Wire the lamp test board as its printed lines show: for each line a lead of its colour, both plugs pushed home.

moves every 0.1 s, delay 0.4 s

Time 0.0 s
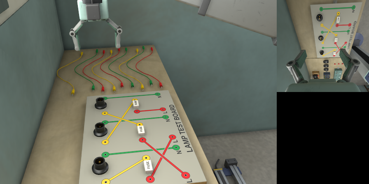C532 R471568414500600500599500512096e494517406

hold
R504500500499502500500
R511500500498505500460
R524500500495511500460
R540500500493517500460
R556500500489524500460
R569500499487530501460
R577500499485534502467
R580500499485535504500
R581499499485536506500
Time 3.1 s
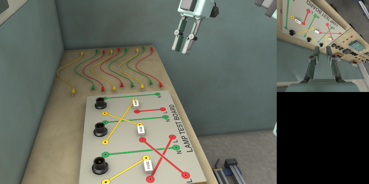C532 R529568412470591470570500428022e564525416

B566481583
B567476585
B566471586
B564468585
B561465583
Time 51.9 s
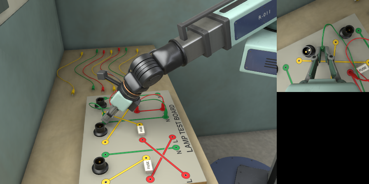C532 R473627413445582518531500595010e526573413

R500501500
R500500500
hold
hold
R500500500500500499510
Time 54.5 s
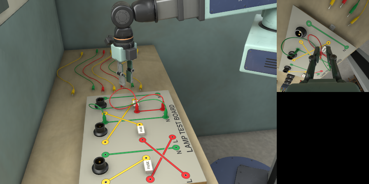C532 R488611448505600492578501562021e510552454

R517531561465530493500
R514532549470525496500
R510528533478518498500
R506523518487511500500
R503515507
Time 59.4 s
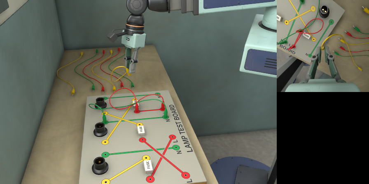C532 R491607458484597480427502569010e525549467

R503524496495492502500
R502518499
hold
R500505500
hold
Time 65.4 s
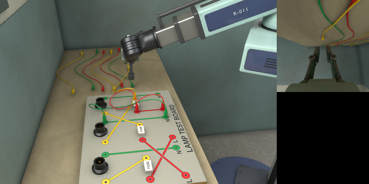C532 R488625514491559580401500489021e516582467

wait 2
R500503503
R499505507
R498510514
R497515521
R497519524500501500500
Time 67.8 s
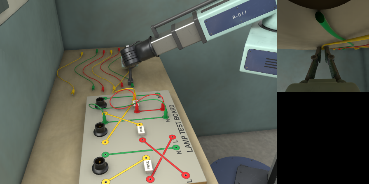C532 R486637526491557582401500489011e513593477

R498464442480514500500
R497466428476517500500
R496469420473519501500
R496471416472520503500
R495473414471521504500
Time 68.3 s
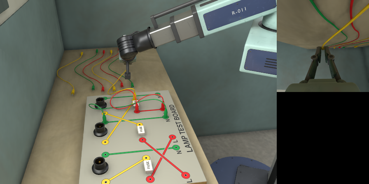C532 R486627518497565576400500496011e511583473

R495475413471521506500
R495476412471521507500
R494478411471521509500
R494480411472521511500
R494484411472521513500
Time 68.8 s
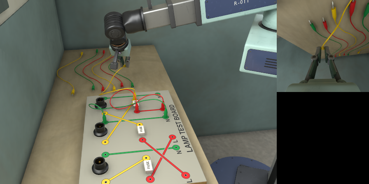C532 R484615487510588547402499522011e503563461

R493487410473522515500
R493492410473522516500
R493497410474522518500
R492503410475522519500
R493508411476522520500
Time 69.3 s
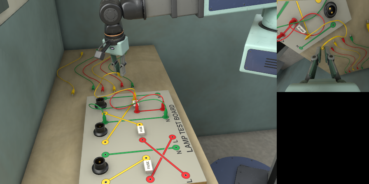C532 R482608456506599513411499546011e503549450

R492514414478521521500
R493519419480520521500
R494524431484517519500
R496528445488514516500
R497530463492509511500
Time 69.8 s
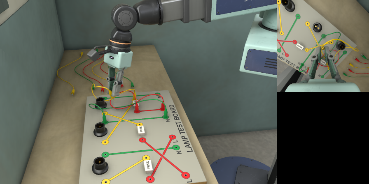C532 R479607421482597482428499569011e513549436

R498529479495506506500
R499524490
R500517497499501501500
R500510499
R500505500
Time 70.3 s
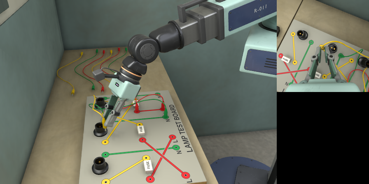C532 R476616395454584471445500584011e525562421

hold
hold
hold
hold
hold
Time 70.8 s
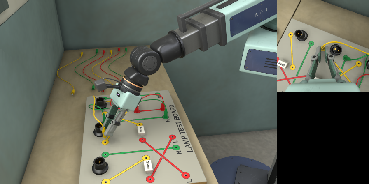C532 R476623392452582470447500585011e525569419

R500502500
R500503500
R499506500
R499508501
R499508501
R500506500
R500504500
hold
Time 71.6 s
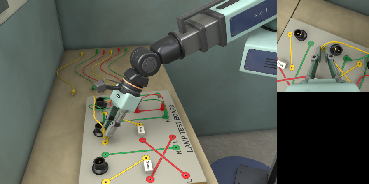C532 R476624392452582470447500585011e525570419

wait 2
R500503501
R500506501
R500509501
R500512500
R500512500
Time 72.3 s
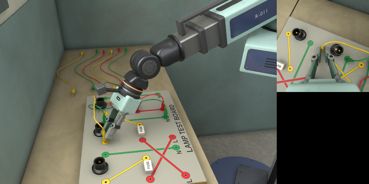C532 R476626392451582470447500585011e525571419

R500512500
R500511500
hold
R500504501
R500501501
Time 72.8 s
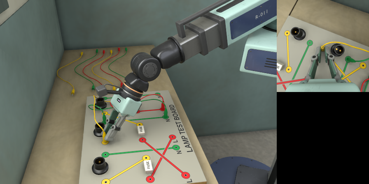C532 R476628392451581469447500585011e525573419

hold
hold
hold
R500500500500500500500
hold
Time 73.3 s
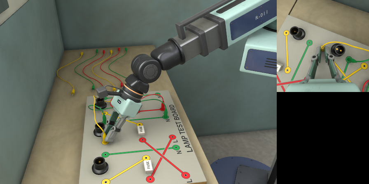C532 R476628392450581469447500585011e526574419

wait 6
R500500500500500500510
R500500500500500500509
hold
hold
hold
hold
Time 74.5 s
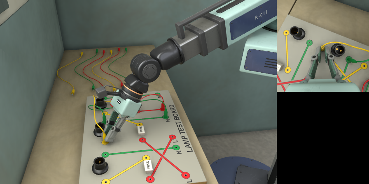C532 R476628392451582469447500585011e525574419

R501494501
R502486503501501499500
R505474508502503498500
R507465516503506495503
R509462530505514490500
R510465545507522484500
R510474561508531477500
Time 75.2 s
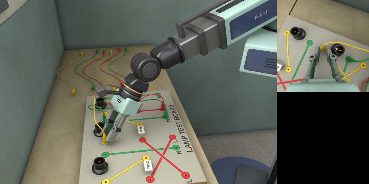C532 R476627392451582469447500585020e526572419

R510482573508538471500
R510489580506543467500
R511492583503546464500
R512495583499546463500
R512497583495546463500
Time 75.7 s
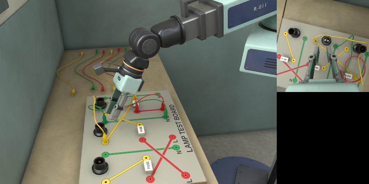C532 R479615402458589481461501592023e525558423

R511501582490546464500
R510504581485546466500
R509509580481546469500
R509513579478545471500
R508519578475544475500
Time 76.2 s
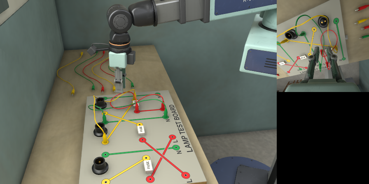C532 R484610436501600498524502597023e508551441

R507523576473543479500
R507527572472541483500
R506529565473538487500
R505530552476532491500
R503529538482524495500
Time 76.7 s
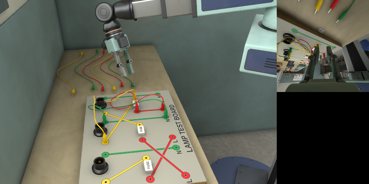C532 R488614467531587462577501564023e495560484

R502523522488515497500
R501517510494508499500
R501510503
hold
hold
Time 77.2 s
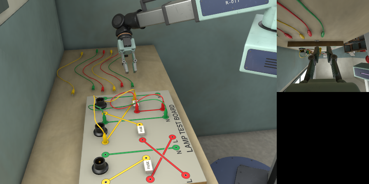C532 R490625491515562423598500519023e502582524

hold
hold
hold
hold
R500503496
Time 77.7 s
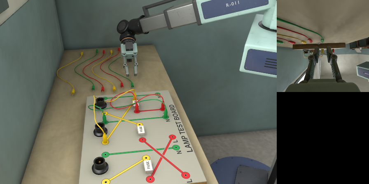C532 R490629494510557419599500512023e505588528

R500506493500501500500
R501511488
R502515485
R502517485500501500500
R502517487
R501514492
R500509496500500500477
R500505498
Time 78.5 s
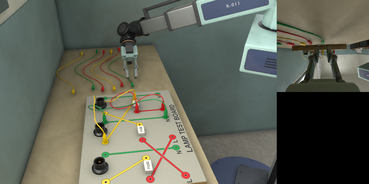C532 R491632491509557419599500512023e506590526

hold
hold
R500501500
hold
hold
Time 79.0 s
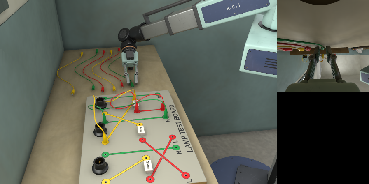C532 R491637487509557418599500511013e506595523

R500494499501500500500
R501486497502500500500
R502472489504500500500
R504460479507500501500
R507450465512500501500
R510445452516499502500
R512446441521499503500
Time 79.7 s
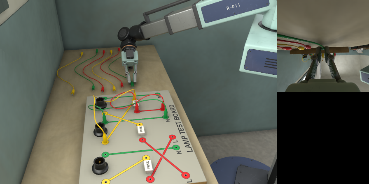C532 R491635487509558419599500511010e506593523

R514450433524499504500
R515456428527499504500
R517463425528499504500
R518472425529499504500
R518480426529499505500
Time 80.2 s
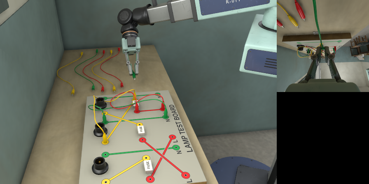C532 R494616471509573432599499512010e511571505

R519488429529499505500
R520494431529499505500
R522499433529500505500
R524503434529500505500
R526506434529500505500
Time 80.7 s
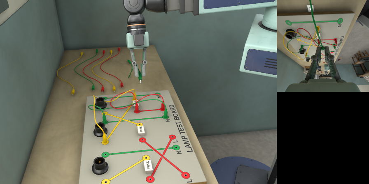C532 R500603442505594466599499514010e521549465

R528510433529501504500
R529514431530501504500
R531517430531501504500
R533521430531501504500
R532524436528501504500
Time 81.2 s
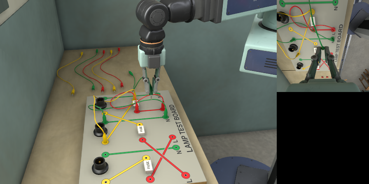C532 R509604416499600506599500514010e532545426

R528528446524501503500
R520530461517501502500
R512530476511501501500
R506526488
R503520495
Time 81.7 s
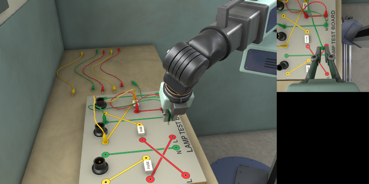C532 R520610391495590543599500513010e541555384

R501513499
hold
R500503500
hold
hold
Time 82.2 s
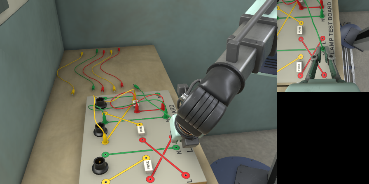C532 R526621381493582557599500512010e545568367

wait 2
R500502500
R500503500
R500506500
R500507500
R500507500
R500506500
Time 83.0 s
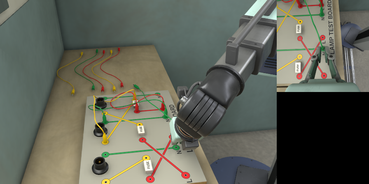C532 R526623381494582557599500512010e545570367

hold
hold
hold
R500503500
R500506500
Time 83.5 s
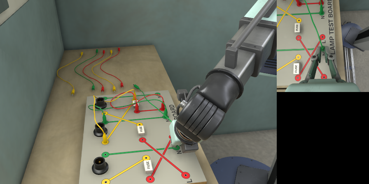C532 R526625381494582557599500512010e545572367

R500509500
R500512500
R500512500
R500512500
R500511500499500500500
R500507500
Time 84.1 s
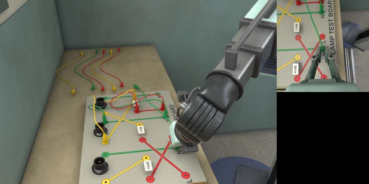C532 R526626381493582557599500512010e545573367

R500504500
R500501501
hold
hold
hold
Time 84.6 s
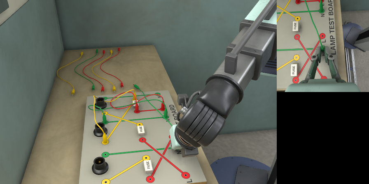C532 R526628381493581558599500512010e545575366

R500500500500500500500
hold
hold
hold
R500500500500500500510
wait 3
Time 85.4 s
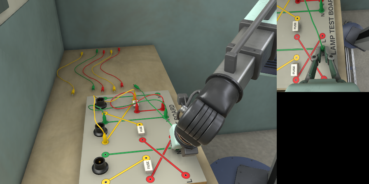C532 R526628381493582557599500512010e545574367

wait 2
R500494499
R500486498500499500500
R498473499498496499500
R496465501495491499500
R490462509489480497500
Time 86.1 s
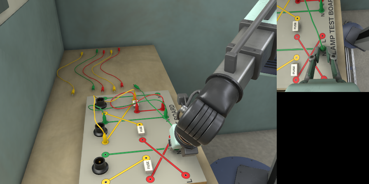C532 R526628381493582557599500512021e545574367

R485466519484470495500
R480475531480458491500
R477483539478451488500
R477490544478447484500
R478492546480446482500
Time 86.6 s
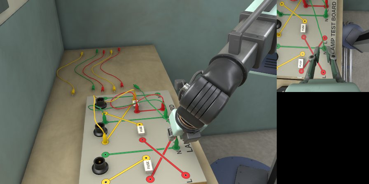C532 R524617381488586550597499524021e546565370

R481493547483445480500
R482492549487445478500
R484492552491443476500
R485492555495441474500
R487492559499439473500
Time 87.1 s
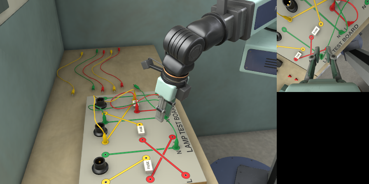C532 R516611397486598513562498578021e544552401

R488492562503437473500
R489493564508437474500
R489496566512436476500
R489500567517437478500
R488505567520436482500
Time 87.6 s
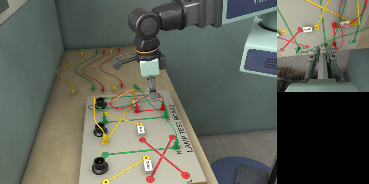C532 R510608418516599503489499599021e526549424

R488511567523436486500
R487517567525436490500
R486524565526437494500
R485530563525438498500
R486534556520443501500
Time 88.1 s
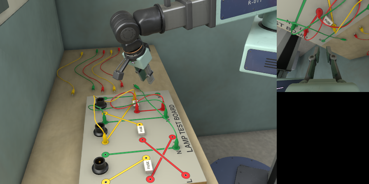C532 R506607441528589535422499563021e513553429

R488534546512452502500
R490530534504465501500
R493524521499478499500
R495516511496488499500
hold
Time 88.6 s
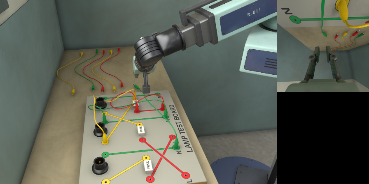C532 R500619469485570570402500479021e529569434

hold
R500501500
hold
hold
hold
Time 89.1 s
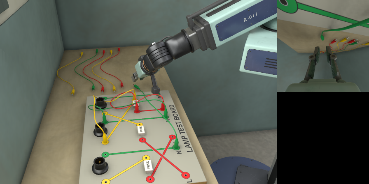C532 R498626477468570564411500455021e538576445

hold
R499504501
R499509503500499499500
R498517504500498499500
R498523505
R499525505500498500500
R499523504500498500500
R499517503
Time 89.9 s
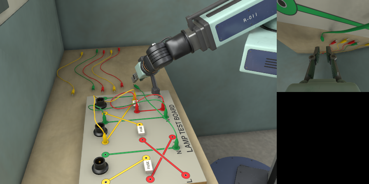C532 R498628477468571563411500455021e538577445

R499511501500499500479
hold
hold
hold
hold
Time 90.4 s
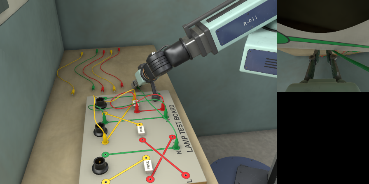C532 R497637479466571562412500452021e538584447

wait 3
R500494499
R500486497498502499500
R499472490496506498500
R498460481492511496500
R495451467487518494500
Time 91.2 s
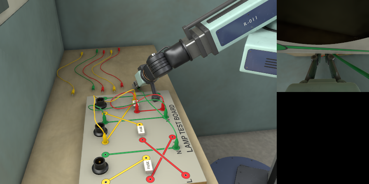C532 R497637479466570562412500452011e538585447

R494447454481524493500
R492447441475530493500
R490450432471535494500
R488456424467539497500
R487463419465542500500
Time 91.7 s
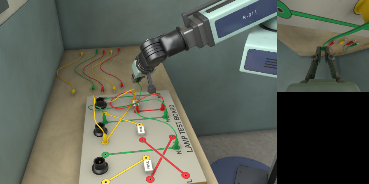C532 R496626474474576560408500460011e534574444

R486472414463544505500
R485481412462545509500
R483491410463546514500
R482499409464547518500
R481508410466547523500
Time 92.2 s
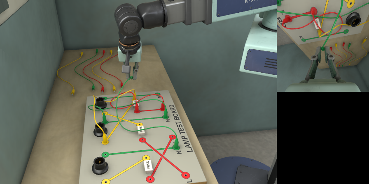C532 R492607445502596527401498512011e516551436

R482514412469547526500
R483518420475544528500
R484520428480540528500
R486523436484535526500
R489527445488529524500
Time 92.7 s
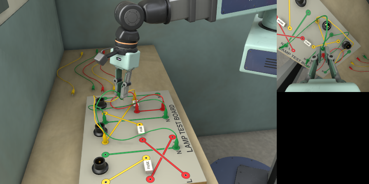C532 R485605410482597484427498568011e517546428

R492530456491522519500
R495530470494514513500
R498527482
R499521492498503503500
R500515497
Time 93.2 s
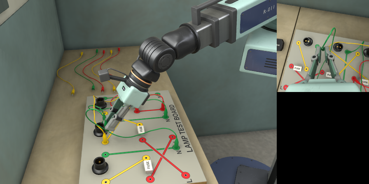C532 R479612386444581482467498594011e532561409

hold
R500504500
hold
hold
hold
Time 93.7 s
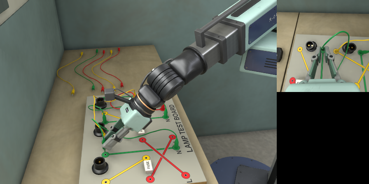C532 R478622378433573485479500598011e535573400

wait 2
R500501500
R501503500
R501505500
R501507500
R500507500
R500506500
R500504500
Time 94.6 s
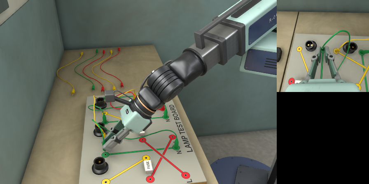C532 R478624378433573486479500598011e535574400

hold
hold
hold
R500503500
R500506500
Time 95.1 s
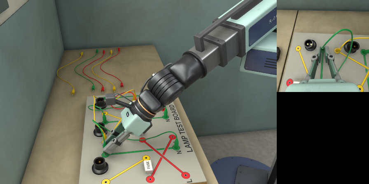C532 R478626378433573485479500598011e535576400

R500509500
R500512500
R500512500
R500512500
hold
R500510500501501498500
